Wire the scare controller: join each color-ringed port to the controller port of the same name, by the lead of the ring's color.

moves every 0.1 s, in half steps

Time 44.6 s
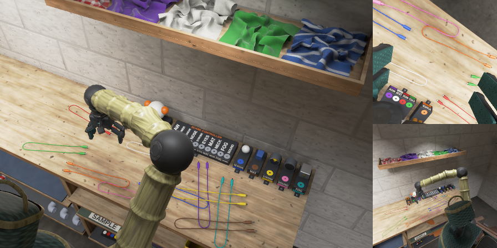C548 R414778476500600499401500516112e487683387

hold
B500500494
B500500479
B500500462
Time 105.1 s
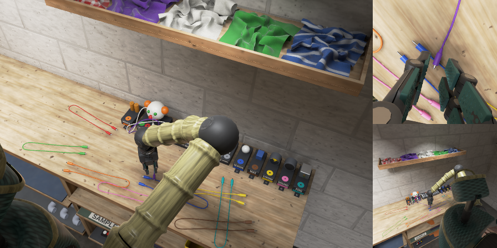C548 R455830473501600503598498519025e519692409

R499510496490494503500
R499502498
hold
hold
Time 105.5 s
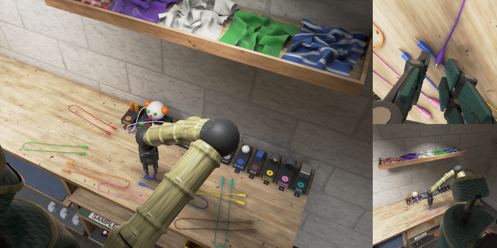C548 R455831473500600500598500521025e520695409

hold
R502510506500502500500
R502520512500506500500
R505538519500510500500
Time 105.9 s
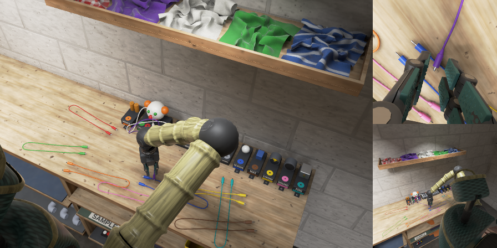C548 R455834475500600500598500518025e520697410

R509552526502512499500
R506560523502510499500
R504560515500508500500
R502546506
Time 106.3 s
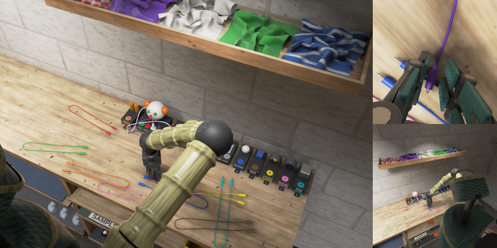C548 R457848479500600499599500511024e517706417

R501528502
R499512498
R499510498
hold
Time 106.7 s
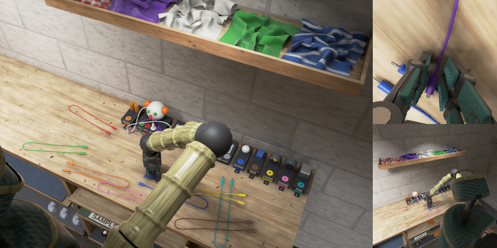C548 R456849479500600499599500511023e517707417

R500506500502500499475
hold
hold
hold
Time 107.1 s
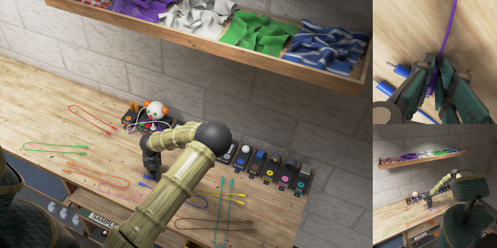C548 R457849479500600500599500511012e516707418

hold
hold
R500492500
R500478500
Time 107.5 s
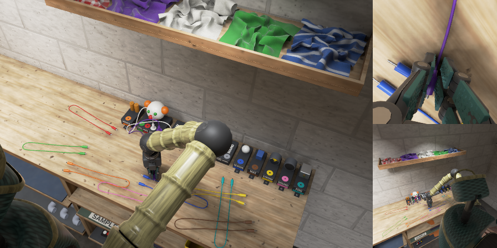C548 R457848479500600500599500511012e516707417

R500454500506504498500
R503432500511508494500
R513414503521514488500
R524404507530520483500
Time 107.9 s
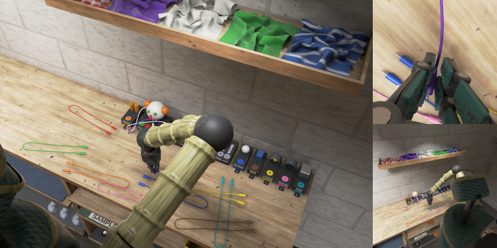C548 R459833480507599512600492502012e516694413

R537406511536524481500
R553416514540524480500
R566428518542520481500
R577436522542516481500
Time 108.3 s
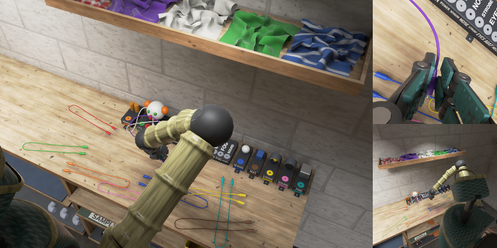C548 R474813484527587542596480480012e515675401

R584446524546514483500
R591454526547512485500
R594464529548510486500
R598474531549508488500
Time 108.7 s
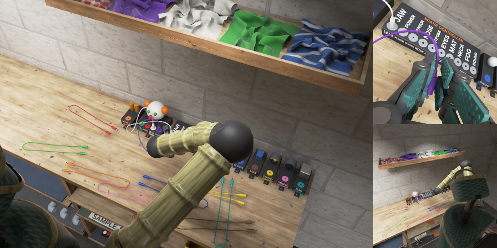C548 R491805490537567564592481467012e526679393

R599486532551506489500
R599494532551504489500
R599506535551502489500
R596516538550500492500
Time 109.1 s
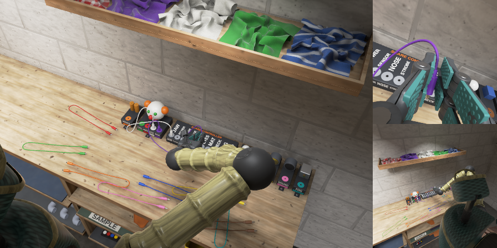C548 R512804498543537583590489459012e542697384

R588530541550500492500
R578544542549500491500
R556564537544498490500e509612529
R534578529533498493500e493602542
